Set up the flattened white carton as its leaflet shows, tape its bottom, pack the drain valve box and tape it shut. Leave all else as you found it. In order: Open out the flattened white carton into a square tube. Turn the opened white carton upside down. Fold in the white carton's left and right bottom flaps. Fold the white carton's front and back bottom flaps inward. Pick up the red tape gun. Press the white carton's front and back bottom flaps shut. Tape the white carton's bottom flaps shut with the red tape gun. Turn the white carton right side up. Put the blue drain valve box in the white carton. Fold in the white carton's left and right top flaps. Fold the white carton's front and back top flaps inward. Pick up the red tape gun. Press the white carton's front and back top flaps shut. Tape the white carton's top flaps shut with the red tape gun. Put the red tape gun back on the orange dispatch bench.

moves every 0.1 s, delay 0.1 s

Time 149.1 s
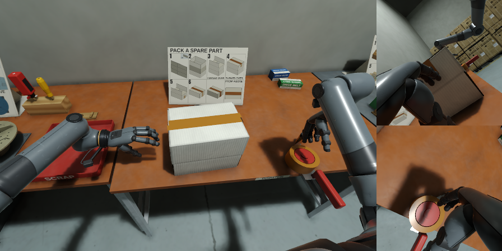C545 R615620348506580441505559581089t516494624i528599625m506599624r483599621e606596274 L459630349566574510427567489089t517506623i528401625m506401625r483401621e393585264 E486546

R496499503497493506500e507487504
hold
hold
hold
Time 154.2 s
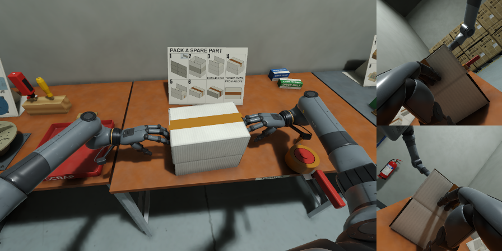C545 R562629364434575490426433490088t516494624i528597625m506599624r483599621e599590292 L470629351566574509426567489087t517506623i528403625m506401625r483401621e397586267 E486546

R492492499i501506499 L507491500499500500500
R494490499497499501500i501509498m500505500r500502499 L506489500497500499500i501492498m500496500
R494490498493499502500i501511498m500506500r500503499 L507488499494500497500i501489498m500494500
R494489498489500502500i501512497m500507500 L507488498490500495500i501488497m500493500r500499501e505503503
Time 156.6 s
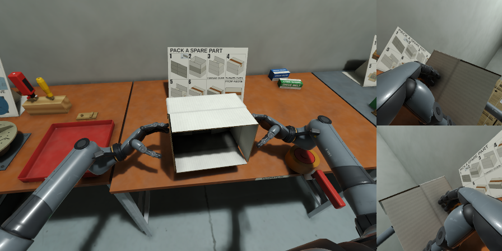C545 R558615356409509459458474587090t517494624i529602623m506598624r483600621e604600270 L476615345599509485483527405089t517506623i529397624m506403625r483400621e400604246 E486546

R492498497484504499500e510494486 L509498497484497497500
R493498497491501500500m500505502e506495493 L508498497490499498500i500504501m500493500
Rm500503502 L507498498i500504501
Rm500501502 Li500504501m500493501
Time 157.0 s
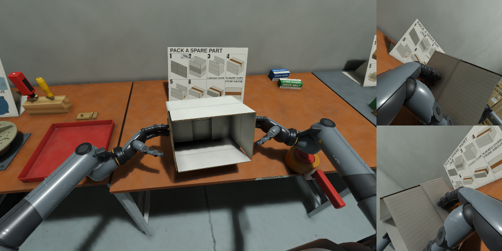C545 R557614356406502466466494594091t517494624i528599625m506603624r483600621e608598263 L477614345600502493492507401089t517506623i529399624m506402624r483400621e395601244 E486546

R493500498m500498502
Rm500496502
R493499496498497500500m500495502 L507498498498503499500i500499500
R493498497492498500500 L509497498492502498500
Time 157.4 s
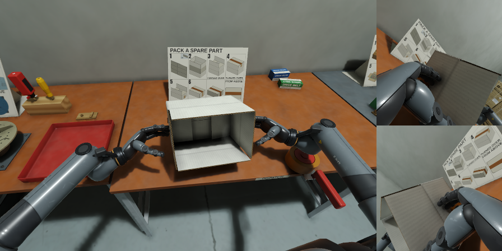C546 R557614356406502467467494594091t517494624i528599625m506604624r483600621e608598263 L477614345600502493493506400088t517506623i528403625m506400624r483400621e395600244 E486546

R492497498486499499500m500497501 L509497499486501497500
R492496499484499499500 L509496500484501497500
R492496500483498499500 L508496500483502497500m500498501
R492497501483498499500e506490504 L508497501483503497500e491480514
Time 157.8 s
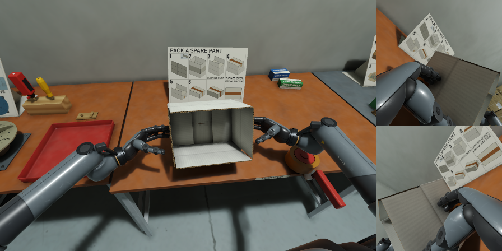C545 R556613356405498470470512595088t517494624i528599625m506598625r483600621e612594261 L478614346600498496496489401090t517506623i528401625m506397624r483400621e390594246 E486546

R492497502483498499500e504493504 L508497501483503497500m500501502e493480516
R492497502483498499500m500502501e504491506 L509496501482503497500m500502502
R492497502483498499500m500503501e505488508 L509496502482503497500m500503502
R492497502483498499500 L509497503483503497500
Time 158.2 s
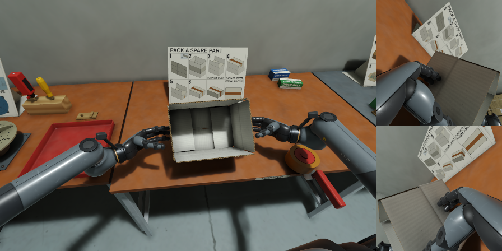C546 R556613358404494473473537589088t517494624i528599625m506597625r483600621e615589262 L477613348600494499497463407090t517506623i528401625m506397624r483400621e385582252 E486546

R492497503482498499500m500503501 L509498503483503497500m500502501e501483517
R491497503482498499500 L509498503483503496500m500502501e502486515
R491498504483498500500 L509499503483503496500e504486517
R491498504483498500500m500500502 L508499504483503497500e504485516
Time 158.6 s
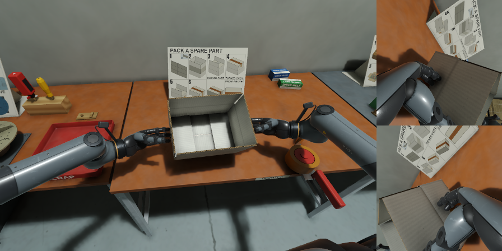C546 R555612360403492476476560576090t517494624i528599625m506601624r483600621e618581265 L477613350600491503497440420088t517506623i528401625m506401624r483400621e383572258 E486546

R491498505483498500500 L508499505482502497500
R492500505483499500500m500497502 L509500505482502497500
R491500505482499500500 L509501505483502497500
R491500505482499500500m500495502 L509501506483502497500m500498501e509500513
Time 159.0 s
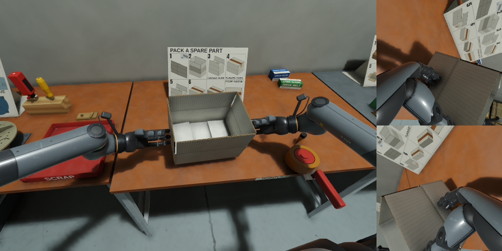C546 R555613363402491480480578559091t516494624i528599625m506603624r483600621e619575271 L477613353599490507496422438088t517506623i528401625m506402625r483400621e385563265 E486546

R491501505483498500500m500494502 L509502506482502496500
R490503505483499500500m500494502 L509504506482502496500i500499499
R490506506482499501500m500494502 L509506506483503496500
R490507506482499501500m500495502 L509507506483502496500
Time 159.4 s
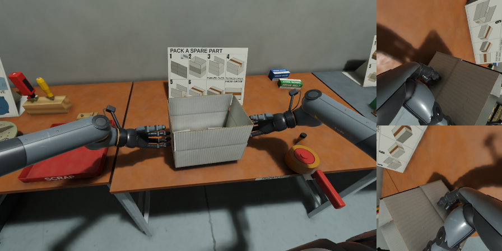C545 R554615367402491483486592537090t517494624i528599625m506601625r483600621e617572278 L476615357599490510495408461089t517506623i528401625m506401624r483400621e388561270 E486546

R490509507483499501500m500495501 L509508507483502496500
R490511506483499500500 L510510507484502496500i500501501e516515514
R490512505484500501500m500498501 L509512506485501496500m500501502e515517511
R490509504488500501500m500500502 L509510504488501496500
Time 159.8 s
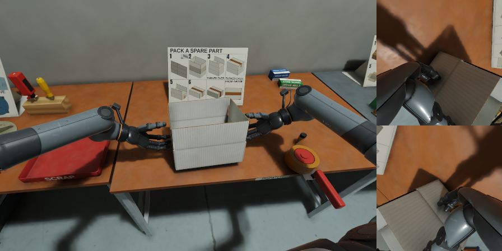C545 R554620370401492486490599512087t517494624i528599625m506596624r483600621e613574286 L476620360599492512493401485090t517506623i528400624m506399624r483400621e393562276 E486546

R490507503492500502500m500502502 L509506502492501496500m500503502
R491507501495500503500m500503502 L510506500496501496500m500503502
R491507499m500505501 L510507499
R490507499m500505501 L509507499
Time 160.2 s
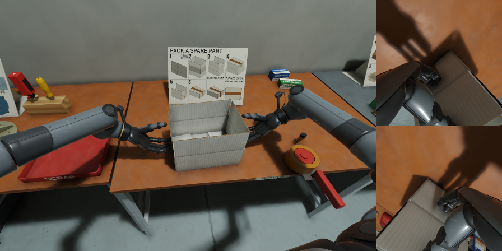C545 R554624372401493487493600499086t516494624i528599625m506595625r483600621e609576291 L476624362599493513493400499087t517506623i528401625m506404625r483400621e396565279 E486546

R490506499m500506501 L509506499m500493501
Rm500509502 Lm500490501
Rm500512502 L509501499499500497500m500486500
Rm500514501 Li500499499m500484500
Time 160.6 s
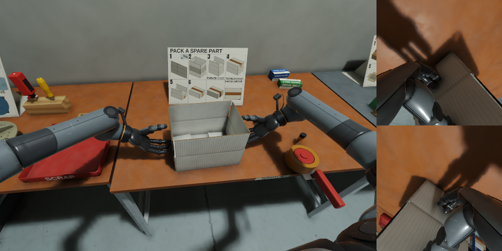C545 R554626372401492487492600499085t516494624i528599625m506591624r483600621e608577292 L476626363599492513492400498083t517506623i528402625m506411625r483400621e397567279 E486546

Rm500516501 Li500498499m500482499
R494498499t500503500i500497500m500500501r500497500 L506498498t500496500i500502500m500495500r500502500
R506484501t500505500i500495500m500496500r500495500 L493485497t500494500i499506500m500498500r500504500
R517470502500500503500m500496500 L480471496501500498500
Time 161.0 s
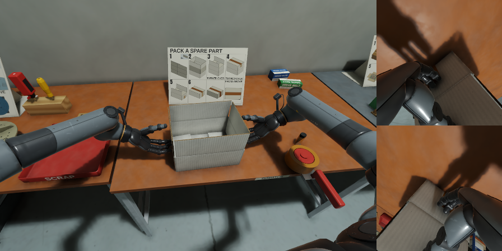C545 R554626372401492487492600499084t517495624i528598625m506593625r483599621e608577291 L476626362599492513492400499084t517505624i528401624m506407624r483401621e397567279 E486546

R519462502504498500500t500504500i500495500m500496500r500495500 L471462493502499501500t500495500i500505500m500503500r500504500e476483479
R511465500507495498500t500504500i500495500m500495500r500495500 L469462488503499505500t500494501r500505500
R503475501511493497500t500504500i500495500r500495500 L463471484505498509500t500485501i499507501m500505500
R500486502513491496500t500504500i500495500m500495500r500495500 L457481482506497512500t499500500i500501500m500501500
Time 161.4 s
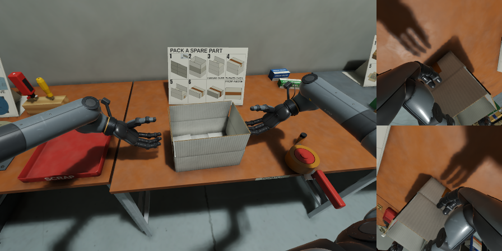C545 R560612373402493483492600503072t517500624i528591625m506587625r483593621e611571290 L466611359599494514495400497073t517498624i528408625m506408625r483406621e388559271 E486546

R500490502514491495500t500504500i500495500m500495500r500495500 L456486481506497514500t500504499
R500490501514491494500t500504500i500495500m500495500r500495500 L458485481505498516500
R500491500514490494500t500504500i500495500m500495500r500495500e501492502 L460485481504498517500
R499491501514490495500t500504500i500495500m500494500r500495500e501490502 L461486481503499517500
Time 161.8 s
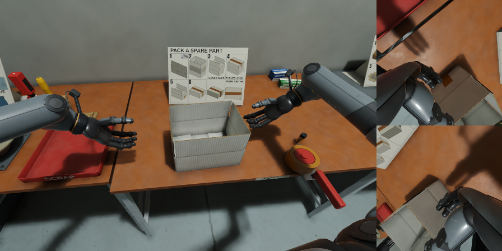C546 R560607373405505470498597523061t517505624i527585625m506581625r484586621e612568290 L447604350597514519516402489071t517497624i528409625m506409625r483408621e379545256 E486546

R499490501514491495500t500504500i500495500m500494500r500495500e502492501 L463487483503499517500
R499491501514491494500t500504500i500495500m500494500r500495500 L464487485502499517500
R499491501514491494500t500504500i500495500m500494500r500495500 L465487484501500517500
R499490500514491495500t500504500i500495500m500494500r500495500 L467487485501500518500
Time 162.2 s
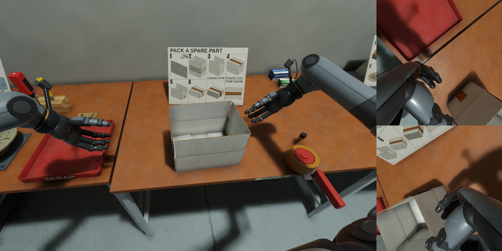C546 R560603373411521458500590543050t517510624i526579625m506574625r484580621e612564291 L430599343590538523541410485072t517498623i528409625m506409625r483408621e375535243 E486546

R499490500514491495500t500504500i500495500m500494500r500495500 L468488486501500518500
R499490500514490495500t500505500i500495500m500494500r500495500 L469489486500501517500
R499490500514490494500t500505500i500495500m500494500r500495500 L470489487499501517500
R499490500514491494500t500505500i500495500m500494500r500495500 L470489487499501518500
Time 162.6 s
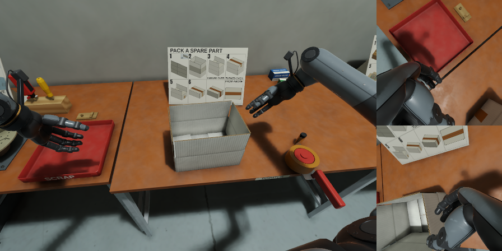C545 R560600373420537452499579562038t517515624i526573625m506566625r485574621e613562290 L415594336577560523564424485072t517498623i528409625m506409625r483408621e375530233 E486546

R499491500514491495500t500506500i500495500m500494500r500495500 L471489487499502518500
R499491499514491495500t500506500i500495500m500494500r500495500 L472489488499502517500
R499490499515491495500t500506500i500495500m500494500r500495500 L473489488498502517500
R499490499514491495500t500506500i499495500m500494500r500495500 L473490488498502517500
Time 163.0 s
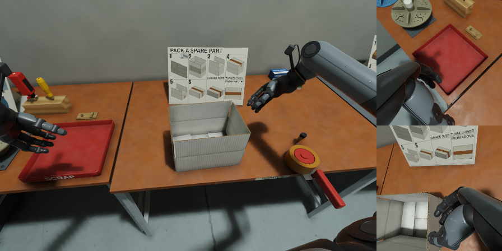C545 R560596373431554451495564577025t517521624i525567625m506559625r486568621e615559288 L401590330558579520581444484072t517498623i528409625m506409625r483408621e375528227 E486546

R499491499514490494500t500506500i499495500m500494500r500495500 L474491488498503517500
R498490500514490494500t500506500i499494500r500495500 L474491488498503517500
R499491499514491495500t500506500i499494500m500498499r500495500 L474491488497503517500
R499490499514491495500t500506500i499494500r500495500 L475491488497504517500
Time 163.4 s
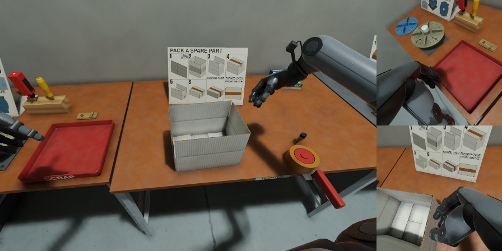C545 R560592372444570455487546588012t517528624i525561625m506552625r486562621e617556286 L389586324537592516592466483072t517498623i528409625m506409625r483408621e376527223 E486546

R499491498514491495500t500506500i499494500r500495500 L475491488497504517500
R499490498514491495500t500506500i499494500r500495500e505489491 L475492489497504517500
R498491498514490494500t500506499r500495500e504488491 L475492489497505517500
R498491499514490494500t500506499r500496500 L475492489497505517500
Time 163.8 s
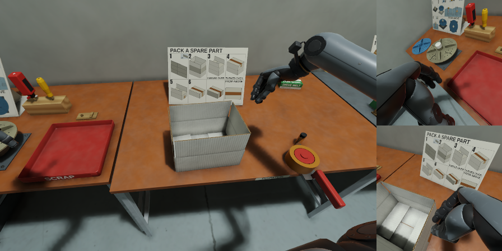C545 R560589372455582465477527593001t517535624i524554625m506551624r487556621e619552282 L377582318513599509597490478072t517498623i528409625m506409625r483408621e376527219 E486546

R499491499514491495500t500502499i500498499r500497500 L475493489497505516500
R499492498513492496500t501511496i499493496m500497498 L478493490497505514500
R500495498508495497500t503524490i499485493m500493497 L488496494498503509500
Rt505535481i498479489m500489495 L496499497
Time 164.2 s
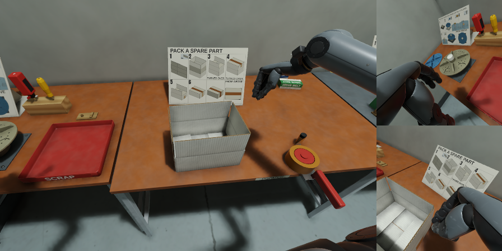C545 R559586372466592478465510593000t517540623i524551625m506551624r487552621e620548278 L365579313489599504595512470072t517498623i528409625m506409625r483408621e377526214 E486546

Rt506535480i498478489m500490495 L500500500
R500501501i498478488m500490494
hold
hold
